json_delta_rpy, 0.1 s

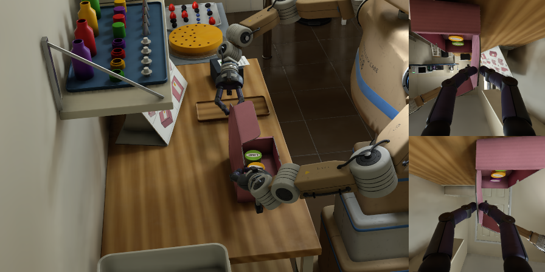R 499 -151 160, 12 90 -43, -99 13 0, 1, tips 0 -7 145, 0 11 146. L 494 162 160, 13 -90 -42, 99 15 -1, 2, tips 0 12 146, 0 -7 147. Base. Camera 660 1454 1237, -4 -81 -59, -99 9 -6

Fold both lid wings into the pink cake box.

{"right": {"grip": 0.00, "thumb": {"thumb_x": 0.0, "thumb_y": -10.6, "thumb_z": 7.7}, "index": {"index_x": 0.0, "index_y": 18.9, "index_z": 10.8}}, "left": {"grip": 0.00, "thumb": {"thumb_x": 0.0, "thumb_y": -10.8, "thumb_z": -6.0}, "index": {"index_x": 0.0, "index_y": 15.2, "index_z": -9.9}}}
